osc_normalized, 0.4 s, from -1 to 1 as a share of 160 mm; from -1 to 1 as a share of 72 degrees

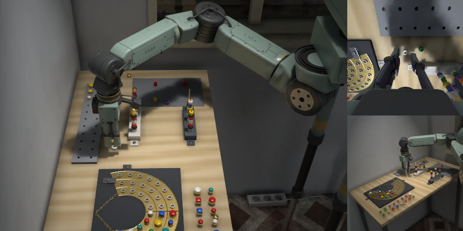R 779 16 849, 0 0 -100, -2 -100 0, 27. Camera 652 953 1731, -4 -76 -65, -100 3 2

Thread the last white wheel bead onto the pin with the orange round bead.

[0.003, -0.003, -0.042, 0.000, 0.000, 0.000, 0.55]
